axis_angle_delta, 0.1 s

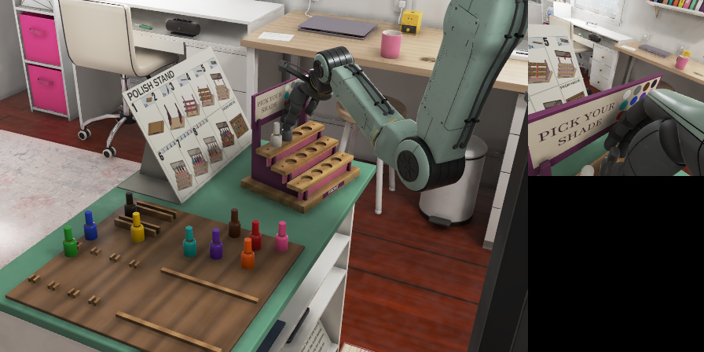R 318 -532 171, 36 -12 -92, -21 -98 5, 16, tips 20 38 149, 30 72 150, 8 74 150, -13 51 68. Base. Camera 480 900 803, -6 -87 -48, -100 6 2

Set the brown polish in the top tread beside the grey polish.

position: 0.1 0.0 0.5; gripper: 1.9; thumb: 0.0 -0.2 0.0; index: 0.0 0.4 0.0; middle: 0.0 0.2 0.0; ring: 0.0 -0.1 0.6
base: 0.0 0.0 0.0
